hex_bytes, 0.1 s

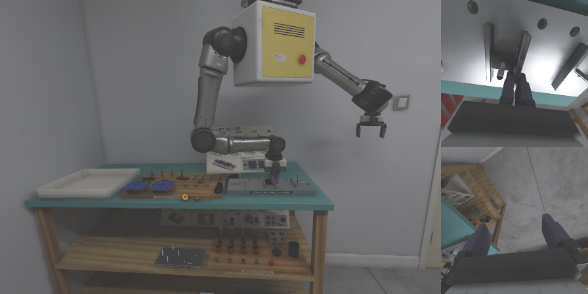R 781 189 1085, -1 100 0, 93 1 -37, 94. L 237 355 917, 0 100 0, 99 0 -10, 8. Base. Camera 1228, -1 20 98, 100 4 0

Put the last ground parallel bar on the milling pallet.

800800800800800800000805806820800800800FFF800800800
